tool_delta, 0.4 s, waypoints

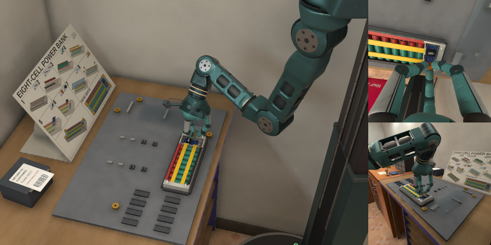R 33 1189 1217, 0 100 0, 57 0 82, 8, tips 0 -12 152, 12 7 153, -10 6 153. Base. Camera 1267, 0 68 73, 100 0 0

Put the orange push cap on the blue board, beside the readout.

R499501507499501500492t500504498i495496497m504497498 B501500500
